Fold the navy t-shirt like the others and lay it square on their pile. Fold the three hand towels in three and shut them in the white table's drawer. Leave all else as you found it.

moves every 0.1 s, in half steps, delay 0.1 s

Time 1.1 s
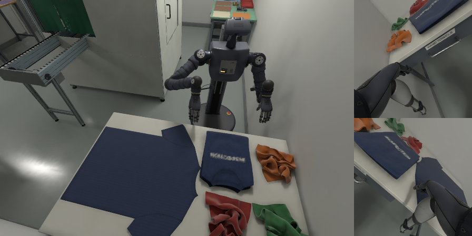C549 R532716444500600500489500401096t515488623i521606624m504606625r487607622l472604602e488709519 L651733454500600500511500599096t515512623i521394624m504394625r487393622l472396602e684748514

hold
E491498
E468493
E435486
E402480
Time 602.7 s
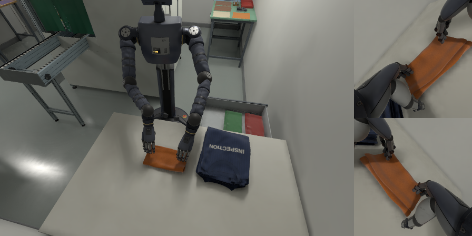C549 R461726391500600500502500400085t515496624i521596626m504596625r488597622l472597606e420679486 L506726378500600500549500587085t515503624i521403625m504404625r488403622l472402606e543663472

R500520500e498498498 L500520500
R500520500e496496496 L500522500
R498518500e494496496 L500520500
R500516500e496496496 L500518502
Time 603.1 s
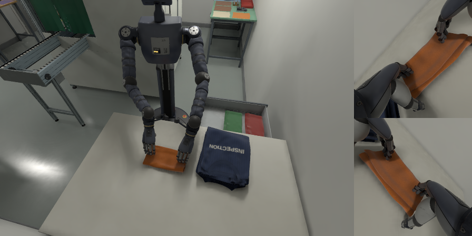C549 R461730391500600500501500400085t515496624i521596626m504596625r488597622l472597606e420678486 L506730377500600500549500587085t515503624i521403625m504404625r488403622l472402606e540664472

R500510500 L500512502
hold
hold
Rm499500500 Li501500500m500499501
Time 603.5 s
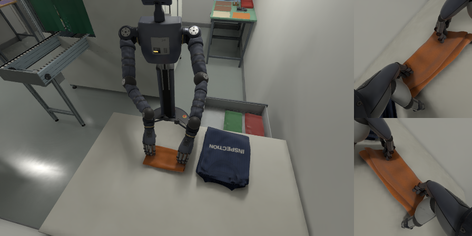C549 R461732391500600499501499400085t515496624i521597626m504597625r488597622l472597606e419678485 L506732377500600499549501587085t515503624i521403625m504403625r488403622l472402606e538664472

R496504504 L498504504
R485502525 L487504525
R472502547 L474504551e565526525
R465504562 L467504568
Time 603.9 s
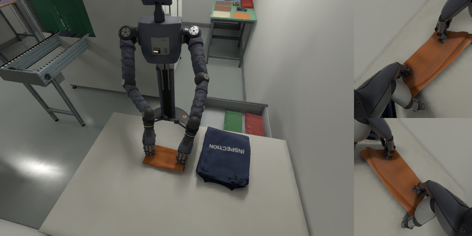C549 R460732393500600499501499400085t515496624i521597625m504597625r488597622l472597606e417680487 L505732379500600499549501587086t515503624i521403625m504403626r488402622l472402606e541666473

R463502566 L465504574
R463502566 L465506570m500501500
R465504562 L465506568
R467504560 L467504564
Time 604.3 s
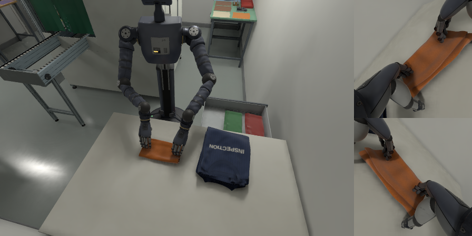C549 R453732406500600499501499400085t515496624i521597625m504597625r488597622l472597606e404689497 L498732393500600499549501587086t515503624i521402625m504402626r488402622l472402606e554671479

R469502559 L471504563i500501501
R468502557 L471504561m500501500
R470504555m501500500e456510536 L473504559i501502501
R472502553 L472504557i501502500
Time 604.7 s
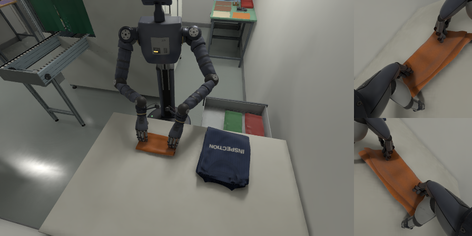C549 R446732418500600499501499400085t515496624i521597625m504597625r488597622l472597606e395693506 L491732405500600499549501587086t515503624i521402626m504403625r488402622l472402606e559675484

R474502551i500499499 L474506555
R476502549m500499500 L476504553m500501500
R478502549i500499500 L480504553
R480502547r500500499 L480504551e509506512
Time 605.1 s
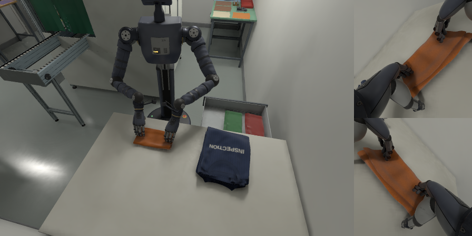C549 R441732429500600499501499400085t515496624i521597625m505597625r488597622l472597606e386695514 L486732416500600499549501587085t515503624i521403625m504403625r488402622l472402606e561678488

R482502543 L482506549
R484502541m499499500 L484504545
R484504541 L486504543
R486502539m499499501r500500501 L488504543
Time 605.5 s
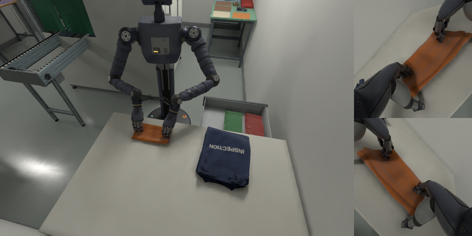C549 R437732438500600499501499400085t515496624i521597625m504597625r488598621l472597606e381696522 L482732426500600499549501587085t515503624i521403625m504403625r488402622l472402606e563680491

R490502536 L490504540
R491502534 L492504538
R493502534m500499500 L494504536
R495502532 L495504534i500502500m500501500
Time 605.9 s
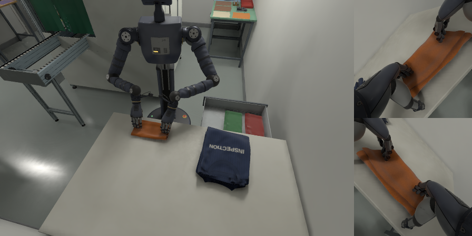C549 R434732446500600499501499400085t515496624i521597625m504597626r488598622l472597606e377696528 L480732434500600499549501587085t515503624i521403625m504403625r488402622l472402606e564683494

R497502530i500500501 L497504534
R501502526 L501504532
R503504526 L503504528i500501500
R503506526494500500500 L507508528496500502500
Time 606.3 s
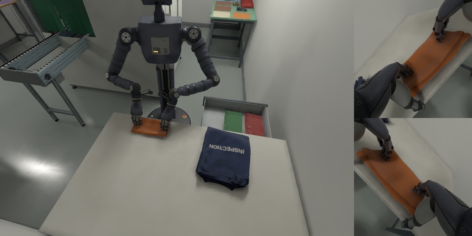C549 R434732452500600499501499400086t515496624i521597626m504597626r488598622l472597606e375696532 L479732441500600499549501587085t515503624i521404625m504403625r488402622l472402606e565684497

R505508526486500501500 L507510528488500507500
R505510526480500501500i501499500e490502538 L507512528484500509500
R505512524480500499500 L507514526482500511500m500501501
R505514520480500499500 L507514522482500511500
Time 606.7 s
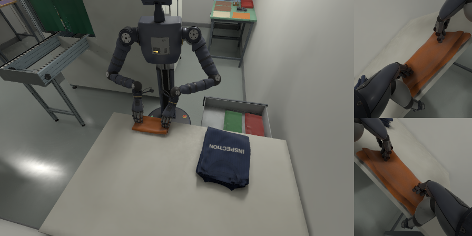C549 R435733457500599490501490401086t515496624i521597626m504597626r488598622l472597606e373696539 L481733445496600491549510587085t515503624i521403625m504403625r488402622l472402606e569687503

R505514518478500499500m500498500 L507516520482500511500
R505514518478500499500i500499499 L507516518480500511500i500502501
R505514516478500499500 L507514518480500511500
R505514514478500501500 L505514516482500511500e512512544
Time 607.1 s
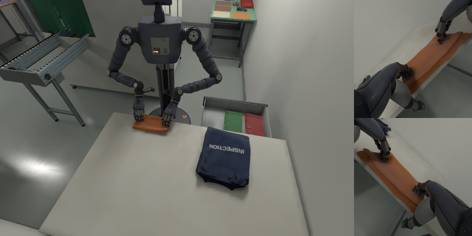C549 R436735461501597474501474403085t515496624i521597625m504597625r488598622l472597606e372697549 L481735449487596477547526584086t515503624i521403625m504403626r488402622l472402606e573690513

R505514512478500501500 L503516514482500511500e508512544
R502514510478500499500m500499500 L503516512480500511500m501502500
R502514510478500499500i500499501 L503514512480500511500
R502514510478500499500 L503514512480500511500
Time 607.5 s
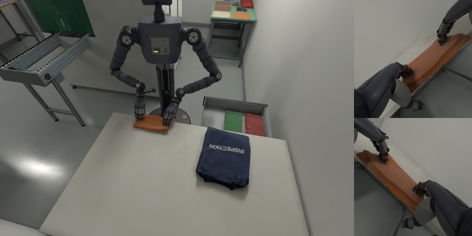C549 R436737463500591459501459409085t515496624i521597625m504597625r488598622l472597606e374697557 L482737451480591463544542579086t515503624i521403626m504403626r488402622l472402606e575693523

R502512508478500499500 L502514510480500511500
R502512506478500499500e513504525 L502514508482500511500
R502514504478500501500 L500514506482500511500
R502514504478500501500i500498501 L500514506480500511500m499502499
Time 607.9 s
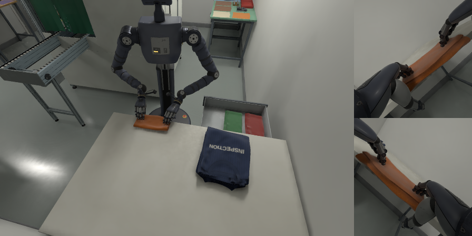C549 R437739464501583444501444417086t515496624i521597625m504597625r488598622l472597606e377698564 L482739452472583451541556572086t515503624i521403626m505403626r488402622l472402606e572698535

R502512504478500499500 L500512506480500511500i500503500e446530584
R502512504480500499500m500498500 L502514506482500509500m499502500e451522566
R504512504482500499500i500498500r500499499 L502516506484498507500e475510529
R504512502482500499500 L500514504486500509500e506498490
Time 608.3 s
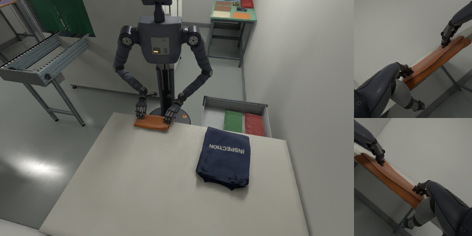C549 R437741464501573432500432427085t515496624i521597626m504597625r488598622l472597606e379699567 L482741452467573440536569563085t515503624i521404625m504403625r488402622l472402606e563703550

R504512500480500501500 L498512504484500511500
R504510500482498501500r500499500 L500512504484500511500
R502508502488498501500 L500508504490502506500
Ri500498500r500499501
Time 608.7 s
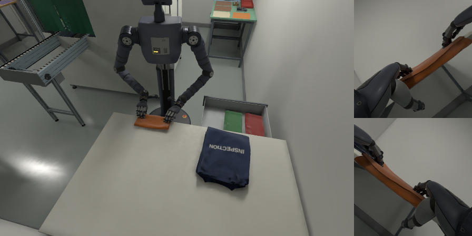C549 R438742464501563422501422437085t515496624i521597626m504597625r488598621l472597606e381700566 L482742453462563432530578555086t515503624i521403625m504403625r488402622l472402606e565702546

Li500503501m501503500
Lr499501500
hold
L498504500m500503501
R500504498496500498500 L498506498496500502500r500501500
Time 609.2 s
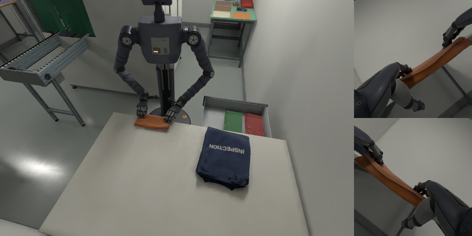C549 R437742464501561421501421439085t515496624i521597625m504597625r488597622l472597606e381700566 L482743453461561431530579554085t515503624i521403625m504403625r487402622l472402606e566702544

R500508496488500499500 L498508496488500507500
R500510492480500499500 L498512494482500509500
R500512490476500501500 L496512494480500511500
R502512490476500501500 L496512494480500511500m500502500
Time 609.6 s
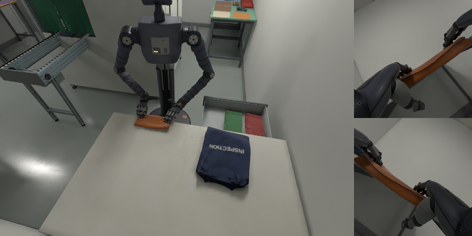C549 R437743464501554416500416446085t515496624i521597625m504597625r488597622l472597606e382701563 L481743452459554426527584547085t515503624i521403626m504404626r487403622l472402606e566702540

R502512490478500499500 L496512492480500511500
R500510492482500499500 L496510494484502509500r501501500
hold
L498504498i501503500
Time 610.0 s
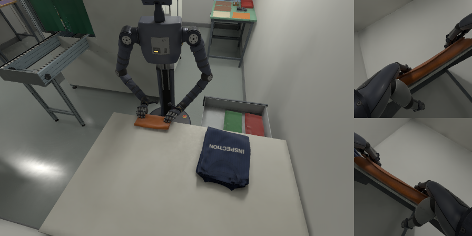C549 R438744462501541409500409459085t515496624i521597625m504597625r488597622l472597606e386704558 L481744451456541420520591535085t515503624i521403626m504404625r487403622l472402606e561704535

hold
Rm501499500
R500496496t500505500i500494500m500494500r500495500l500498501 L498498500t500494500i500506500m500505500r500506500l500504502
R502486498 L498488500r500505500
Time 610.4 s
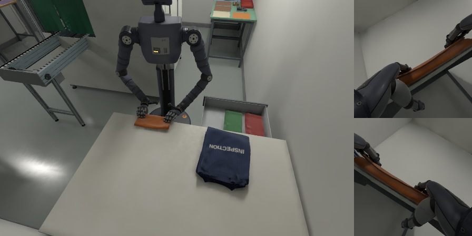C549 R437744462501539408500408461085t515496624i521597625m504597625r488597622l472597606e386704558 L481744451455539419519592534085t515503624i521404625m504404625r488403621l472402606e561704534

R502484500t500504500i500494500r500495500l500498501 L500484502t500494500i500506500m500505500r500505500l500504502
R500488502t500504500i500494500m500495500r500495500l500496502 L500488504t500494500i500506500m500505500r500505500l500504502
R500492502t500504500i500494500m500495500r500495500l500496502 L500492502t500494500i500506500m500505500r500505500l500504501
R502494502t500504500i500494500m500495500r500495500l500496502 L500494502t500495500i500506500m500505500r500505500l500505501
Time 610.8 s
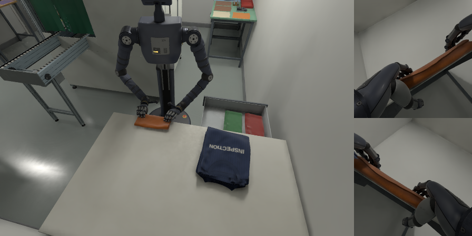C549 R438742462501539408500408461073t515502624i521589625m504590625r488591622l472595607e385703559 L480742451455539420520592534071t515496624i521410625m504409625r488409621l472407608e563703535

R502494500t500504500i500494500m500495500r500495500l501496501 L500492502t500495500i500506500m500505500r500505500l500504500
R500494500t500504500i500494500m500495500r500495500l500495501 L500492502t500495500i500506500m500505500r500505500l499501499
R500494502t500504500i500495500m500495500r500495500l500495500 L500494502t500495500i500506500m500505500r500505500l499498499
R502494502t500504500i500495500m500495500r500495500l500495500 L500494502t500496500i500506500m500505500r500505500l499497498
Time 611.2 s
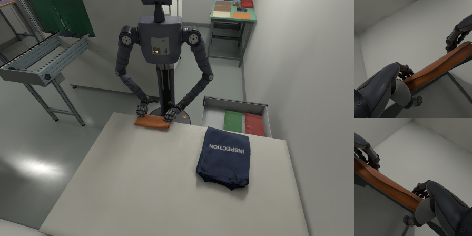C549 R438740462501539408500408461061t515507624i521582625m504584625r488585622l473588609e384703559 L480740451455539420520592534058t515489624i521417625m504415625r488415621l473417611e563703536

R502494502t500504500i500495500m500495500r500495500l500496500 L500494502t500496500i500505500m500505500r500505500l499497498
R500494502t500504500i500495500m500495500r500495500l500495500 L500494502t500496500i500505500m500505500r500505500l499497498
R500494502t500504500i500495500m500495500r500495500l500495500 L500494502t500496500i500505500m500505500r500505500l499492498
R500494502t500504500i500495500m500495500r500495500l500496500 L500494502t500496500i500505500m500505500r500505500
